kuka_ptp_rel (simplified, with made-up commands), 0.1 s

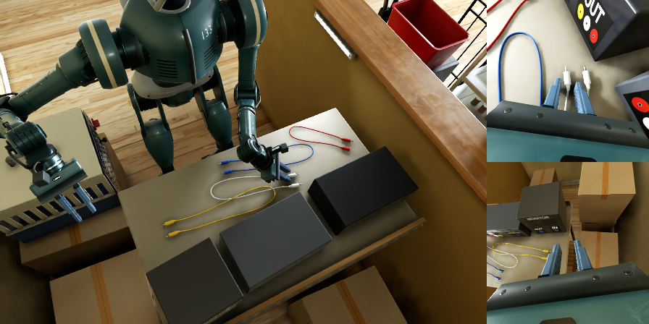R joints -11 66 37 127 77 -79 9, 423 -389 1029, 69 18 -70, 26 -97 0, 26. L joints 7 -1 -25 102 -44 -102 74, 439 219 756, 33 62 -71, 88 -48 -1, 26. Torso joints 354. Base. Camera 823 -215 1834, -40 26 -88, 44 90 6

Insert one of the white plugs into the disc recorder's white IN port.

L: PTP_REL {A1 -0.03, A2 0.01, A3 -0.03, A4 0.02, A5 -0.05, A6 0.03, A7 0.07}
L: GRIP(26.0)
